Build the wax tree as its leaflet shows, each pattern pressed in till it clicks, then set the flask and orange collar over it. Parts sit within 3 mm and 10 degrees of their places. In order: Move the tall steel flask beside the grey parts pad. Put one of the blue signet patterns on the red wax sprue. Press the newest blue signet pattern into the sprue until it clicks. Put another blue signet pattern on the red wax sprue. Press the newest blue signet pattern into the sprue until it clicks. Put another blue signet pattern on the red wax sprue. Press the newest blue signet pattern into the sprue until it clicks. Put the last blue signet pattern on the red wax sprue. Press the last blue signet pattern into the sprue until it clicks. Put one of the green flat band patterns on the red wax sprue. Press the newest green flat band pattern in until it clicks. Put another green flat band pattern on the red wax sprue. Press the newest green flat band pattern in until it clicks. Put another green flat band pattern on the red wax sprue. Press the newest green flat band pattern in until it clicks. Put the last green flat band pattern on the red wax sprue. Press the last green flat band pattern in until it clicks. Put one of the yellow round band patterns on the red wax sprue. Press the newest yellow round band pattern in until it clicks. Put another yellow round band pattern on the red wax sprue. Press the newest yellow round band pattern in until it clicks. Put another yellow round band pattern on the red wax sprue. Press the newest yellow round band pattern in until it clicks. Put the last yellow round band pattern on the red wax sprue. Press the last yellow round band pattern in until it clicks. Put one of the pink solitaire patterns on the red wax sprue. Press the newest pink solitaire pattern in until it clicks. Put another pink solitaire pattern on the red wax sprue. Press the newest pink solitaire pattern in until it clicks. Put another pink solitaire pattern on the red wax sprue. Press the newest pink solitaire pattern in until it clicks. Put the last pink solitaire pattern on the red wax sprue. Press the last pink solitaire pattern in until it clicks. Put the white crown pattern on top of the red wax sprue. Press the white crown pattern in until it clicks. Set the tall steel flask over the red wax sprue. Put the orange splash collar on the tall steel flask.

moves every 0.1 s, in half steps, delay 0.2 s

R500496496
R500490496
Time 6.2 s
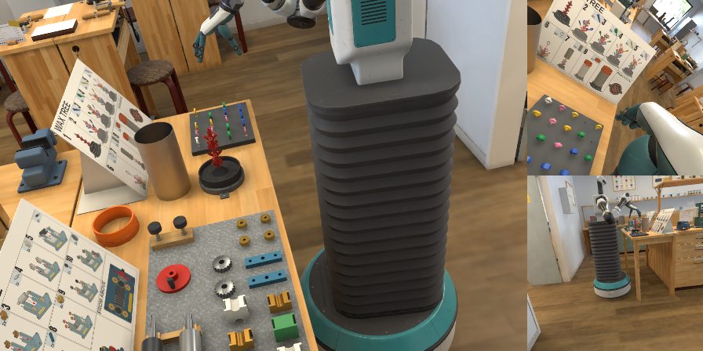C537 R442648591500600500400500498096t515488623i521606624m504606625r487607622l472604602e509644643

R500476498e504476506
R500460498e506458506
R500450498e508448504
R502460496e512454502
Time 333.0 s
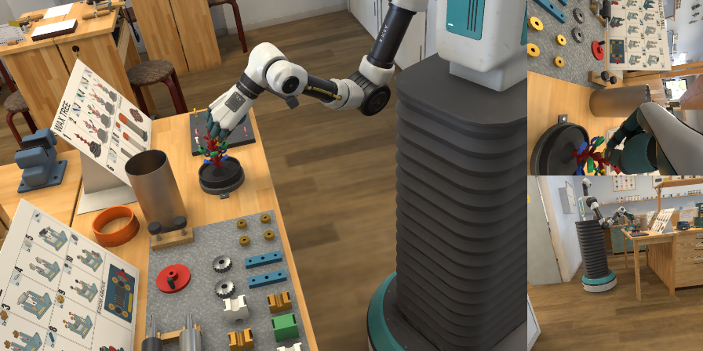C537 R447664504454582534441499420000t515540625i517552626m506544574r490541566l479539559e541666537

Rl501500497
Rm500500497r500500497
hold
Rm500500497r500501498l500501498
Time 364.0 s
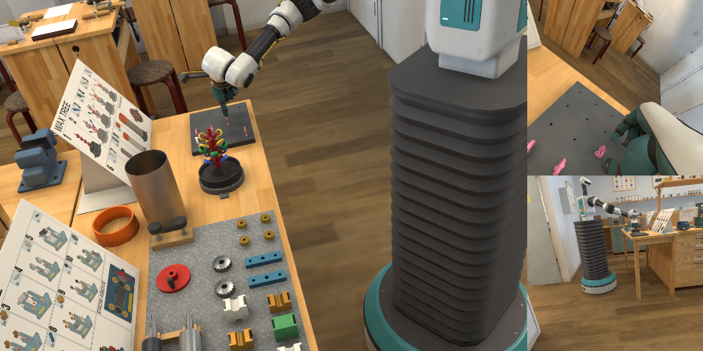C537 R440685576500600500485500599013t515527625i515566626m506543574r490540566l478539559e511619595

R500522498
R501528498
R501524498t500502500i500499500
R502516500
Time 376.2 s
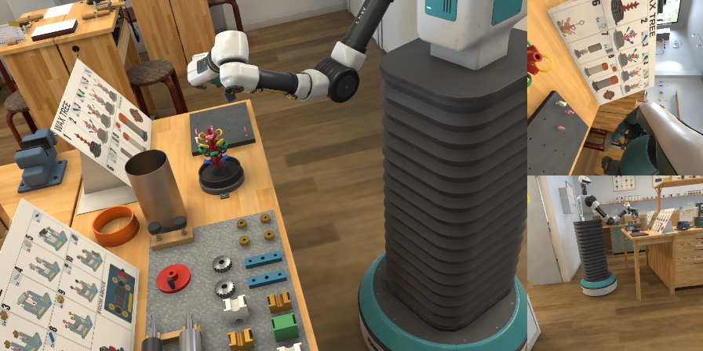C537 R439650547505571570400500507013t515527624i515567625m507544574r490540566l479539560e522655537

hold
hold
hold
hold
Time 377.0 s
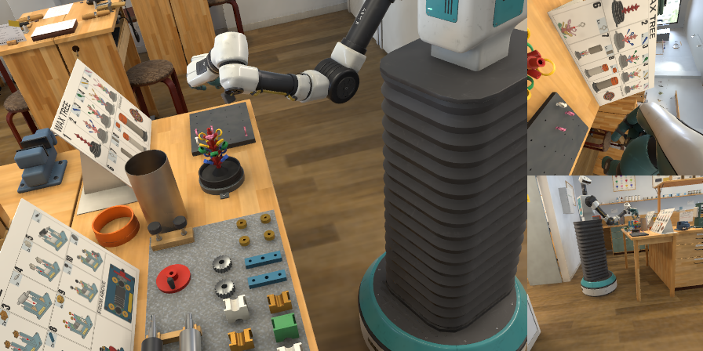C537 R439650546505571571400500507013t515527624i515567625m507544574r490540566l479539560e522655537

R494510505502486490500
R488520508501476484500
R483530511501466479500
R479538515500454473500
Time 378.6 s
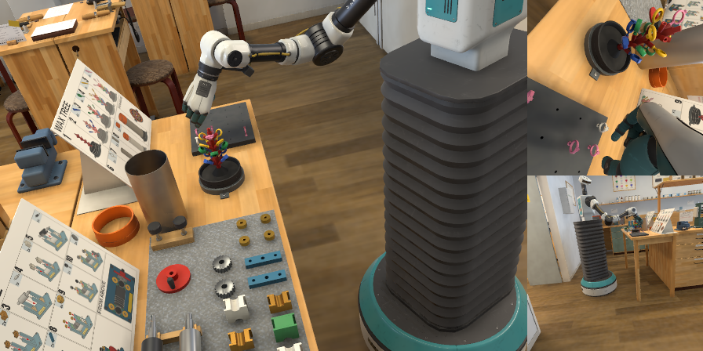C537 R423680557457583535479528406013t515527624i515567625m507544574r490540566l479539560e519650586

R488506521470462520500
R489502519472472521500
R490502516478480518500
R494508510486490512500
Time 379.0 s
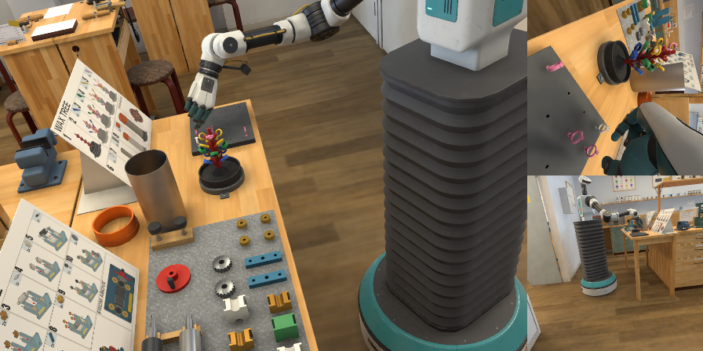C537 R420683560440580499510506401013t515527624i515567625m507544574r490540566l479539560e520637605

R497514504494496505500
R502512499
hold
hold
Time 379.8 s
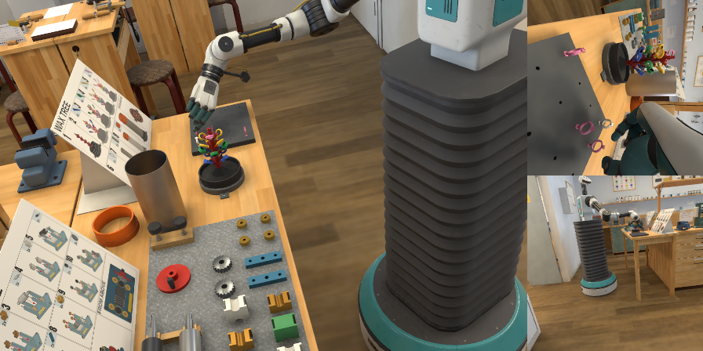C537 R418687562437577491514500401013t515527624i515567625m507544574r490540566l479539560e520637606

R502516499t501507499i501494499m500500499r500500499l500500499
R502508499t500502500i500498500m499500500r499500500l500499500
Rt501510498i501491498m500500499r500500499l500500499
Rt501512497i502489497m500500497r500500497l500500497
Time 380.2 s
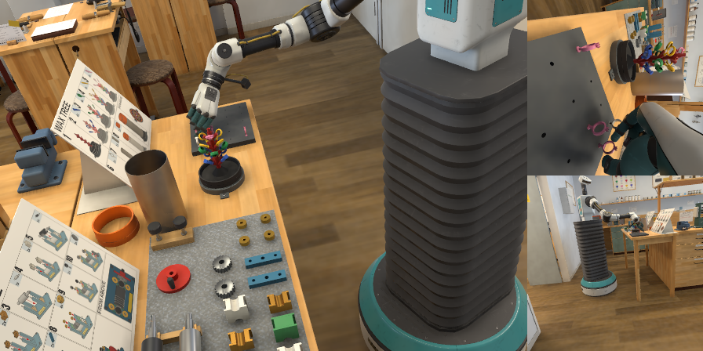C537 R418692562437577491514500401009t515530624i515564625m507544573r490540566l479539559e520640603

Rt501507498i501494498l501500497
R504498498t501505499i501496499m500500497r500500497l501500497
Rt501503499i500497499m500500497r500500497l501501498
Rt501502500i500498500m500500497l500500498
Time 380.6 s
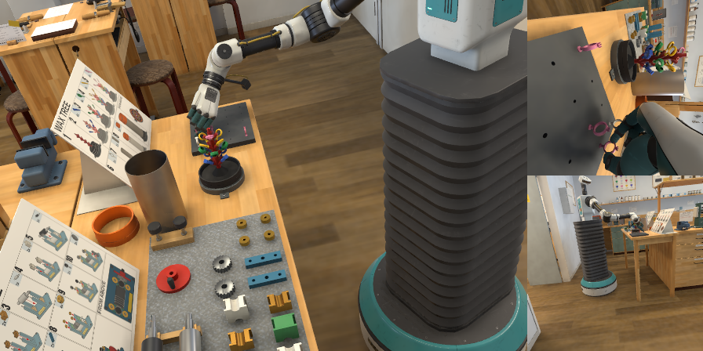C537 R418693562437577491514500401006t515532624i516562624m507544571r490540563l479539557e520640602

R504500498t501502500m500500497r500501498l500501498
hold
Rt501504499i500497499r499502499l500501500
R502498499
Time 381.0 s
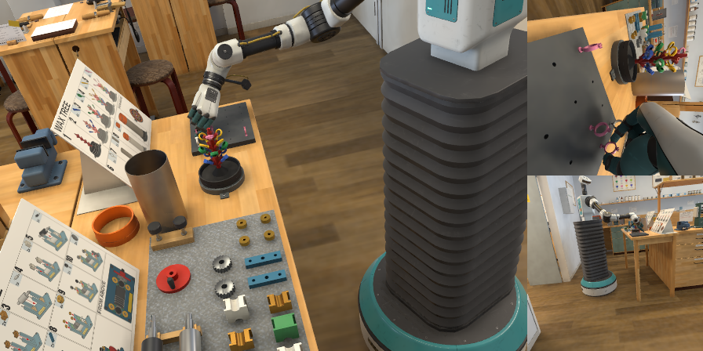C537 R418693562437577491514500401007t515531624i515563625m507544567r491540560l479540554e520640602

hold
Rm500500501r500500501
Rt502503500
hold
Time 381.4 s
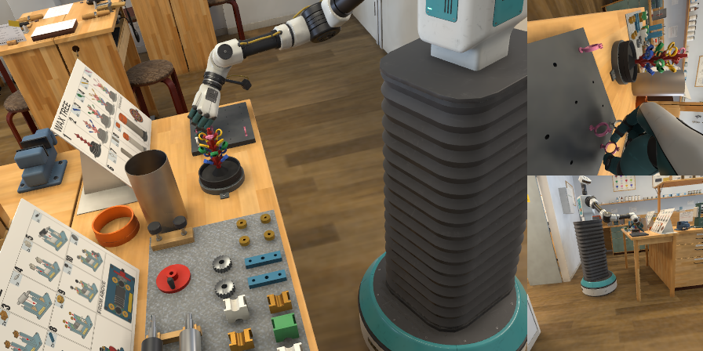C537 R418693562437577491514500401007t514532624i515563625m507544567r490541560l479541554e520640602

R502494499
R502488499
R502478499
R503464496
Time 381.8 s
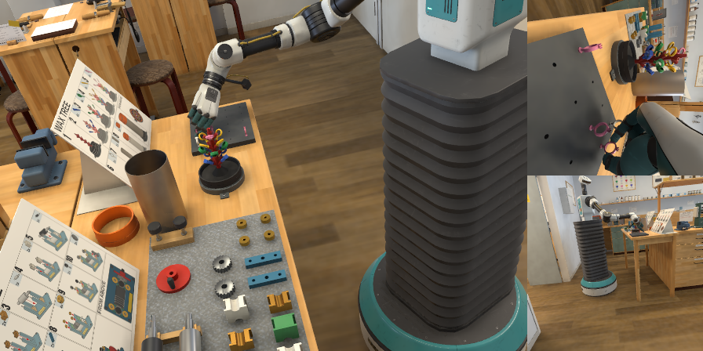C537 R418693562437577491514500401007t515531624i515563625m507544567r490541560l479541554e520640603

R503450496t500503499
R501438484498502496500
R501428462496502484500
R498424434495502471500
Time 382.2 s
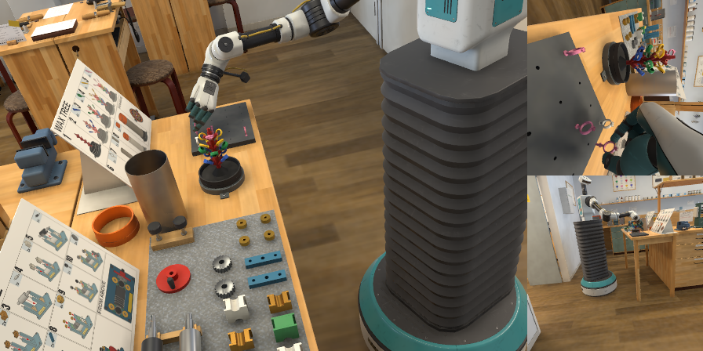C537 R418684561437577491514500401006t516532624i515563625m507544567r490541560l479541554e520636606

R499430413495504462500
R502438401495502458500
R504444397498500456500
R508444395503498456500
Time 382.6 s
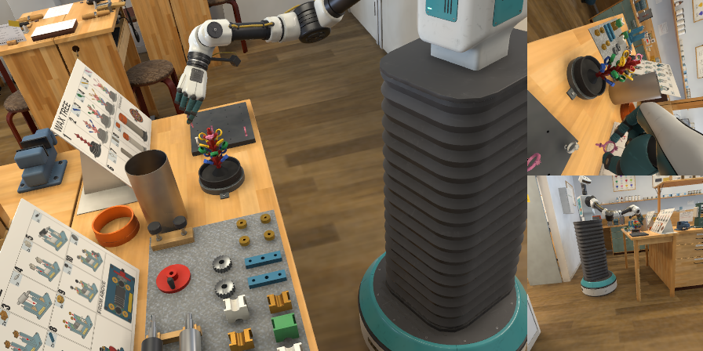C537 R418672547454588489511493401006t516532624i515563625m507544567r490541560l479541554e513637597

R511444398505496457500
R517444400509496460500
R520444402514494462500
R524456414516492465500
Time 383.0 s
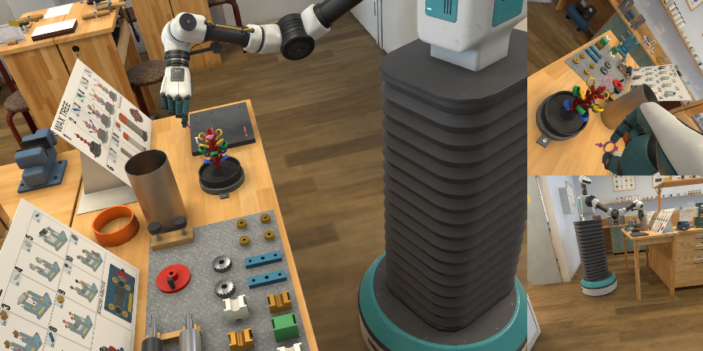C537 R421661526484598490510491401006t516532624i515563625m507544567r490541560l479541554e500635571

R526472431515494472500
R523494457512496483500
R516508483
R510512497
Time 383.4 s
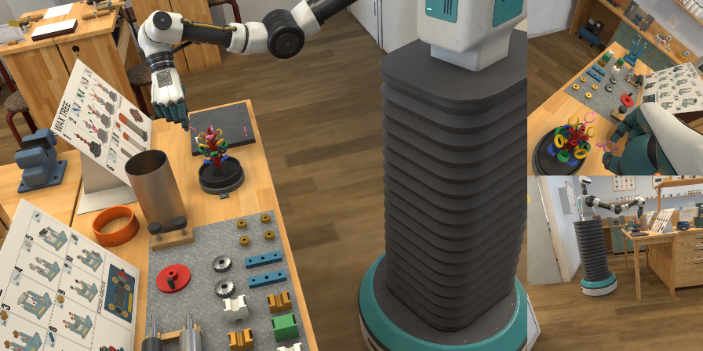C537 R426655510507600500514499401006t516532624i515563625m507544567r490541560l479541554e493622547

R505506502t499503499
hold
hold
hold
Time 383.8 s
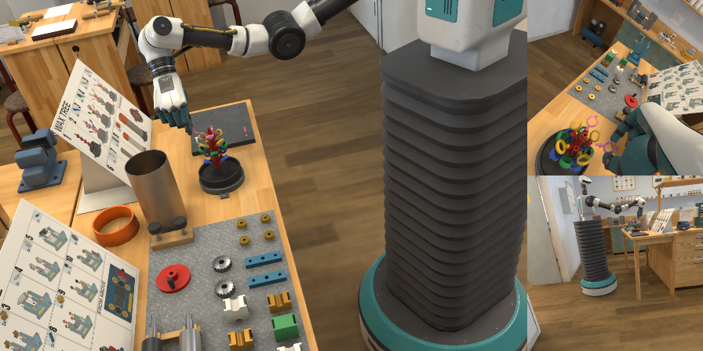C537 R427657509509600501514500401006t515532624i515563625m507544567r490541560l479541554e493622545

hold
R505498502
hold
hold
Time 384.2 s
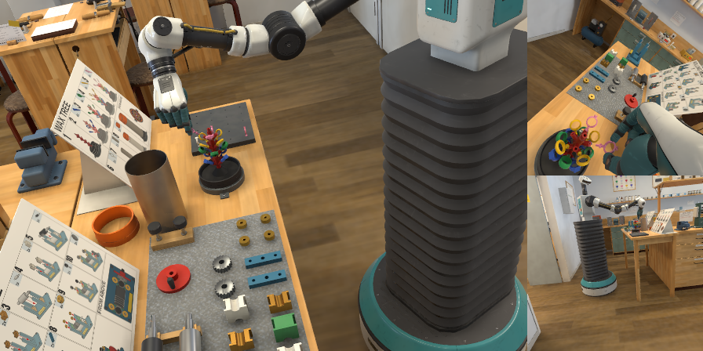C537 R427657509509600501514500401006t515532624i515563625m507544567r490541560l479541554e493622545

hold
R505498497500502496500
R505500497501502493500
R508502498
R511502499
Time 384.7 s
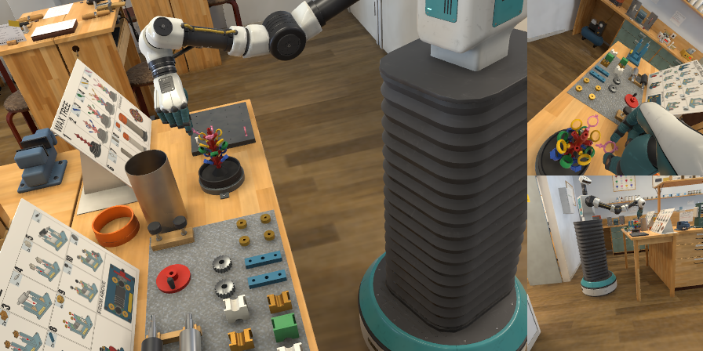C537 R427657509511599501513500401006t515532624i515563625m507544567r490541560l479541554e493621545

R512504501
R510504502
R510502502
R509500500
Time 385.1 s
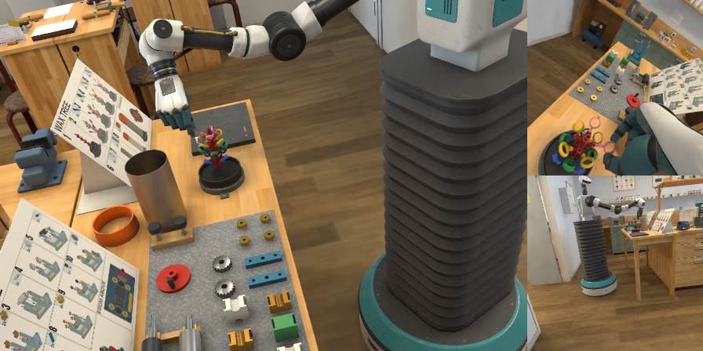C537 R428659509512599502513500401006t515532624i515563625m507544567r490541560l479541554e493623545

hold
R504498500
hold
hold
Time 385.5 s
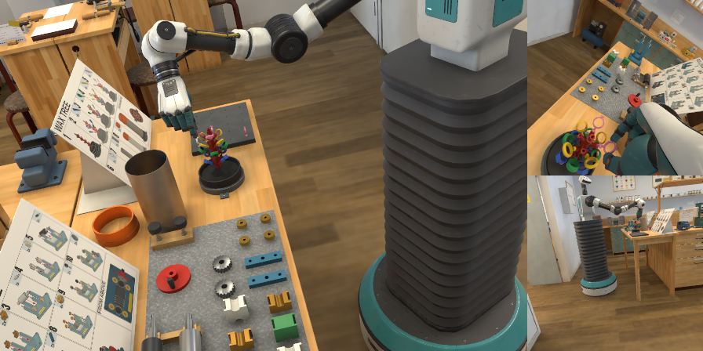C537 R429660509512599501513500401006t515532624i515563625m507544567r490541560l479541554e494625546

R506498499t501506498i501493498
R509500500m500500499r500500499
Rt500502500i500498500m500500499
Rt500498500i500502500m500500501r500500501
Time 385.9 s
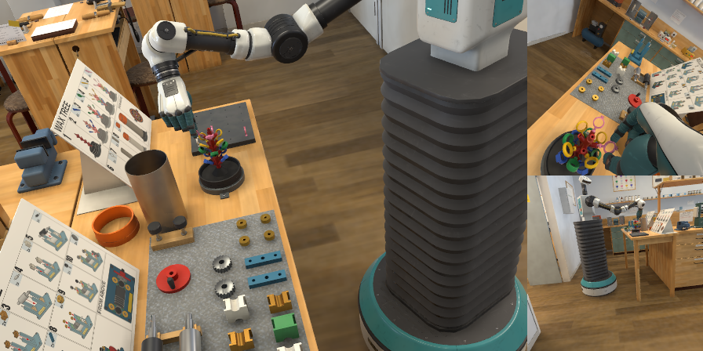C537 R430660509512599501513500401006t515532624i515563625m507544567r490541560l479541554e494625546

Rt500497500i500503500m500500501r500500501
hold
hold
R502496499t500497500m500500502r500500502l500500502
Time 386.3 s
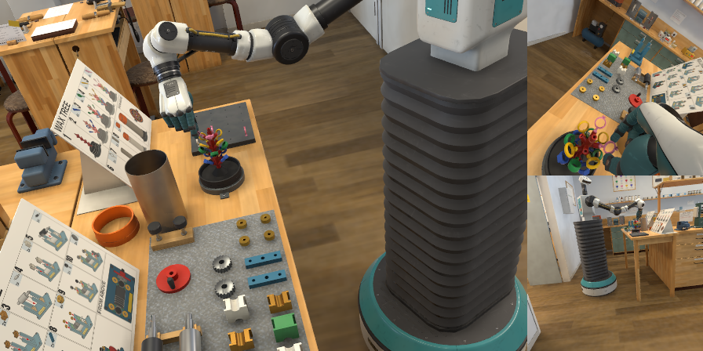C537 R430660509512599501513500401008t515531624i515564625m507544568r490541561l479541554e495626546

R495488498499500503500i499501501
R487480497500498504500t501504501i500498501m499500506r500499505l500498505
R487478496500498504500t500504501
R491482496500498504500t500504500i500495500
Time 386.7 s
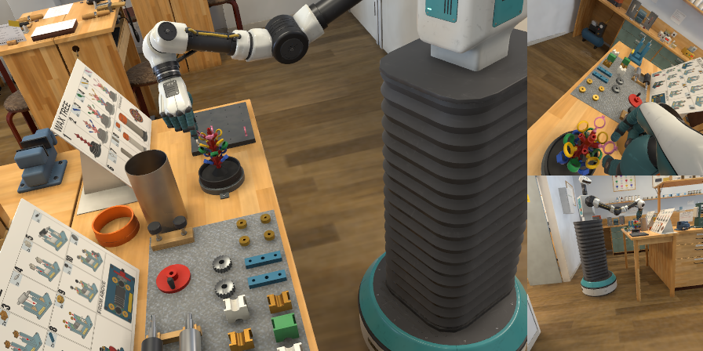C537 R429660509511599501513500401012t515528624i515566625m507544569r490541562l478541556e494625546

Rt500505500i500494500
Rt500505500i500494500
Ri501494500
R505498502t500505500i501494500
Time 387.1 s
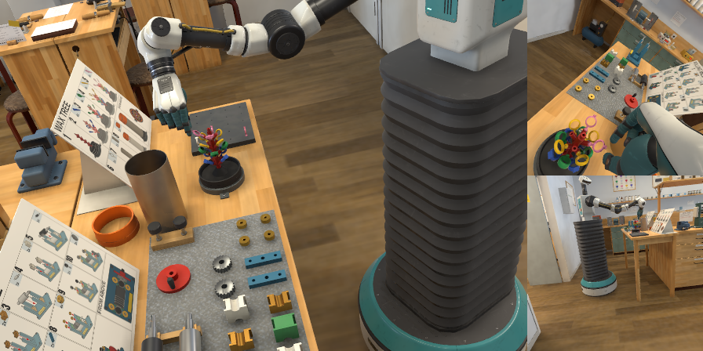C537 R426657509509600501515500401005t515533624i515562626m506544574r490540566l478539560e493621544

Rt500505500i501494500
R506500499t500505500i501494500
R509500500t500502499i500497499
R513504500t500507498i501492498m500500499r500500499l501501499
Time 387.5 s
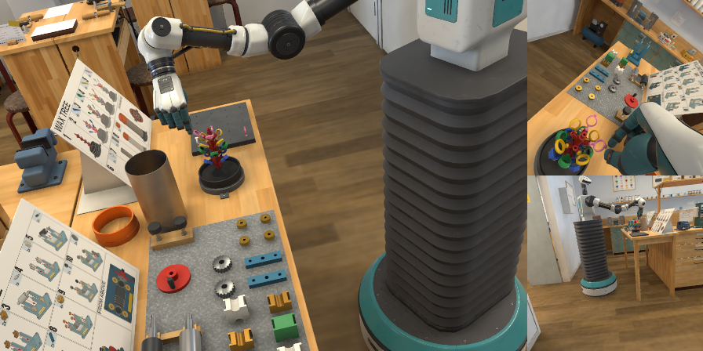C537 R427657509508600501515500401000t515539625i516555626m506544574r490540566l478539560e493621545

R514506502t500506498i501494498m500500497r500500497l501500497
R517510503t501508497i502491497l501500497
R518512504m500500497r500500497
R518514504i501491497m500500497r500500497l500501498
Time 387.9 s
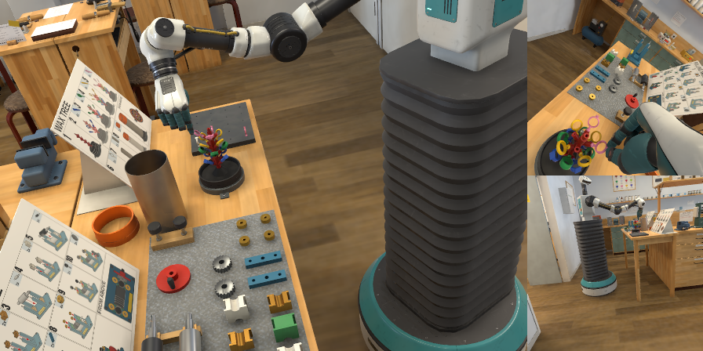C537 R428658509508600501515500401000t514542624i517552626m506544573r490540565l479539559e494624545

Rt504504499i501490497m500500497l500501498
Rt504505499i501490496m501500497r500500497l500500498
Rt505505499i502489496m501500497l500501498
Rt505508498i502488495m500500497r500501497l500501498
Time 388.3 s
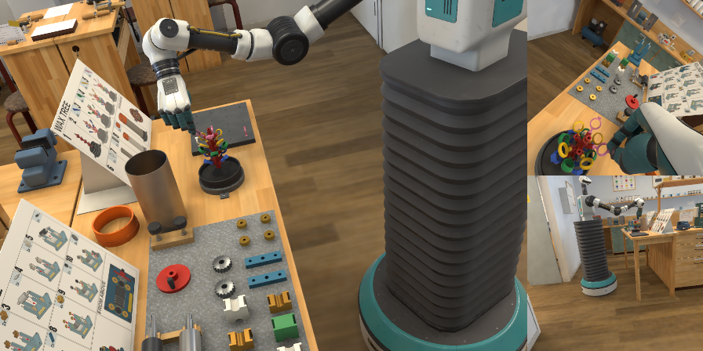C537 R429658508507600501514499401000t511547622i517550625m506544569r490540561l479540555e495626547

Rm500500497l500501498
R505506506t507511497i503486494m500500499
R494494505t508512496i503485493m500500501r499501501l500500501
R488482504t508508497i502487494m500500502
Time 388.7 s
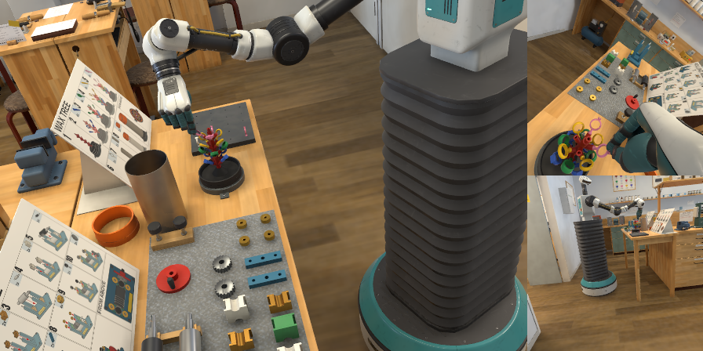C537 R429658508507600500514499401000t509547622i517548625m506544565r490541558l478541553e495626547

R487468502t508496501i501499499m500500502r500500503l501499503
R490468512498502501500t506483503i497515502m500497505r500500504l501499504
R491472531497502504500t503478503i494522503m500499508l500500503
R492494560496504506500t505481503i497520502r500500502l500500503
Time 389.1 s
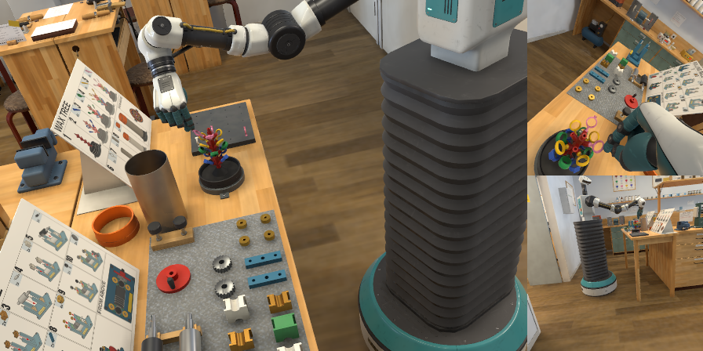C537 R427656509509600501515500401000t511549622i522544623m506544566r490541559l478540554e493621545

R497524587494504510500i497510500r500500502
R501548605493504513500r500500502
R508556610496504513500r500500502l500500501
R512556608496502515500l500499501
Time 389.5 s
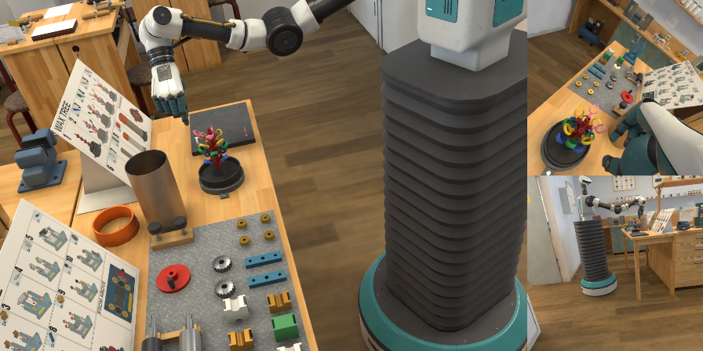C537 R424655520504600498512498401011t515528625i516566625m507543574r490541563l479540558e493623554

R517554606499500516500r500499501
R522554605501498515500r500499501
R524556602502498517500
R523556589503496514500
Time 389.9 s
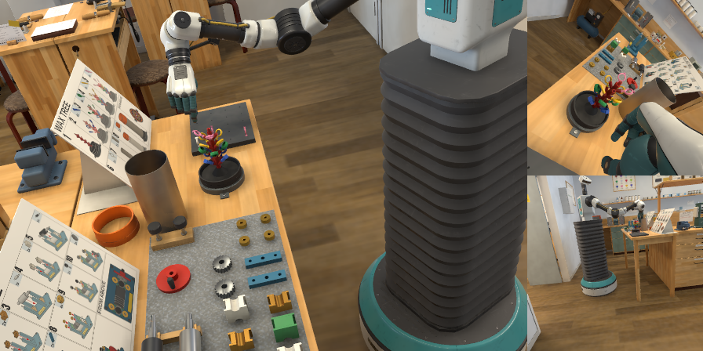C537 R426669545492600496511497401013t515527625i515566625m507543574r490541565l478539559e502634582

R520552566503496510500
R514546540501498506500
R508538516
R505522502
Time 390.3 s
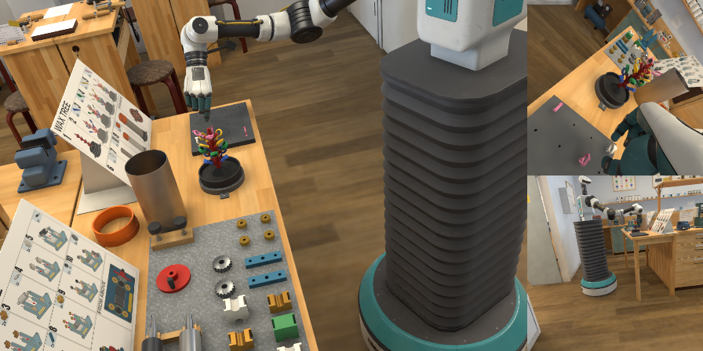C537 R429681562484599497514500401013t515527625i515566625m507543574r490540566l478539559e510635595

R503508496
hold
hold
hold
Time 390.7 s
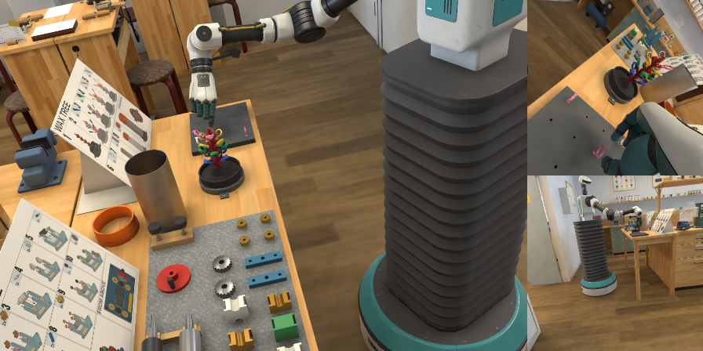C537 R430685563483599497514500401013t515527625i515566625m507543574r490540566l478539559e510636595

R503508501
R501520502498498501500
R500526500
R502522499t500502500
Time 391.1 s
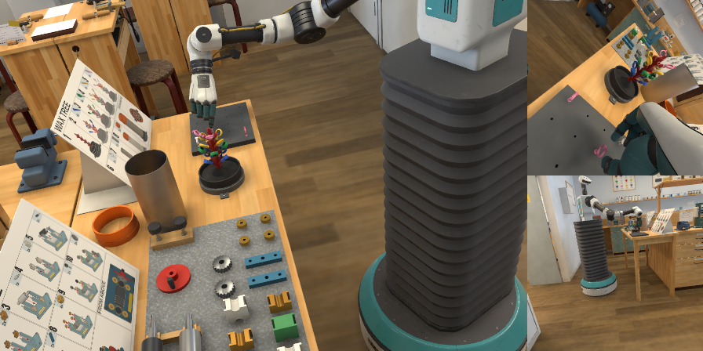C537 R430687564483598497514499401013t515527625i515566625m507543574r490540566l478539559e510636595

R504516498t501506499i501495499m500500499r500500499
R504510500t500501500i500501500m499500500r500500501
Rt500506498i500495499m500500499r500500499l501500499
Rt499498500i499501500m500500501r500500501l501500500
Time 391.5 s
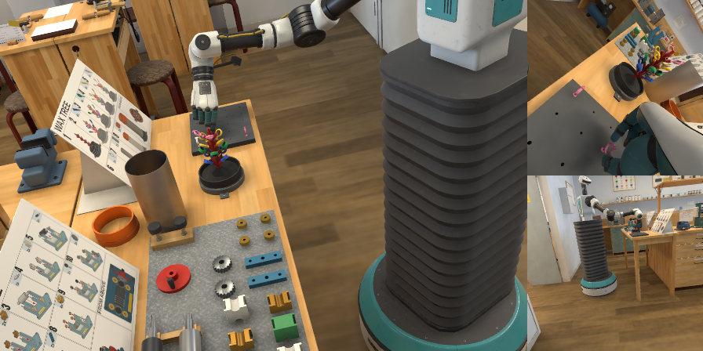C537 R429692563483598496515499401008t515530624i515564625m507543574r490540566l478539559e510637592

R502496499
Rt500497501i500501501
Rt500499500i500501500
Rt501506499i501495499m500500499r500500499l500500499
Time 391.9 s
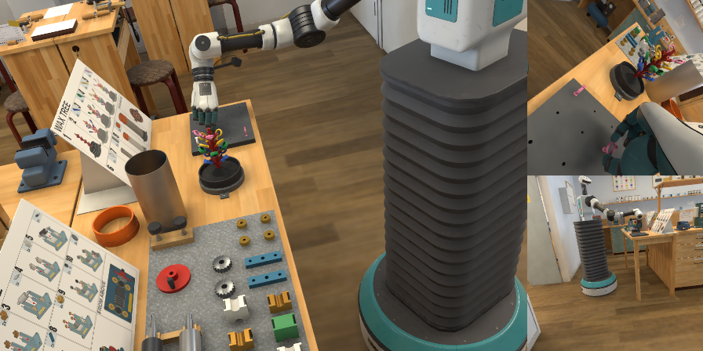C537 R429692564483598496515499401009t515529624i515565625m506543574r490540566l479539559e510637592

Rt500505500i500495500m500501500l500501500
Ri500497501l500500501
Rt500501500i500499500l500500501
Rt501502499i501498499m500500497r500501498l500500498
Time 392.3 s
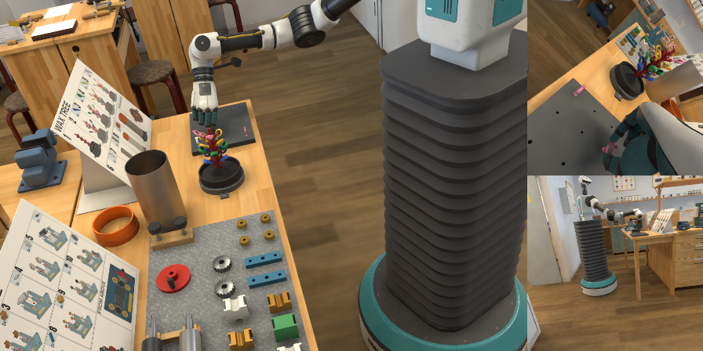C537 R429692564483598496515499401007t515531624i515563625m506544574r490540566l479539559e510637591

Rt501506498i501494498r500500497
Rt500506499m500500497r500500497
Rm500500497r500500497l500500498
Rm500500497r500501498l500501498
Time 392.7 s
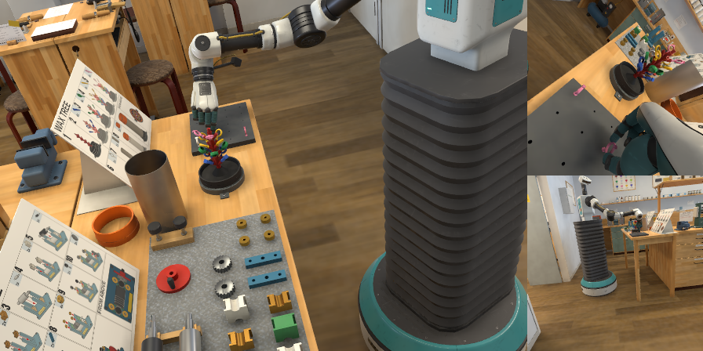C537 R429692564483598496515499401006t515532624i516563625m507544572r490540563l479539558e510637591

R504496498
R504494498
R504488498
R502478499
